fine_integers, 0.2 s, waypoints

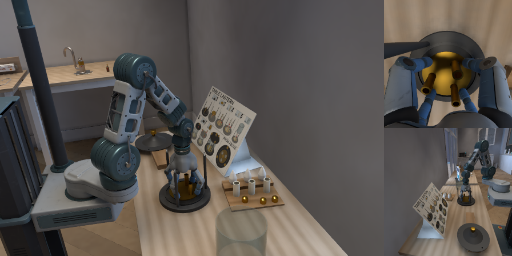R 401 55 44, 0 0 -100, 78 -63 0, 93, tips 0 -60 158, 56 0 157, 0 53 157, -56 0 158. Base. Camera 307 -974 785, 12 90 -43, 99 -15 -5
40116,5487,4416,28340,13541,-40,9324,0,-5973,15773,5631,0,15744,0,5251,15740,-5585,0,15771,0,0,0

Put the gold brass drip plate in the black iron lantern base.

40122,5493,3707,28349,13550,11,7826,0,-5534,15763,3944,0,15525,0,3681,15439,-3801,0,15525,-5,0,2
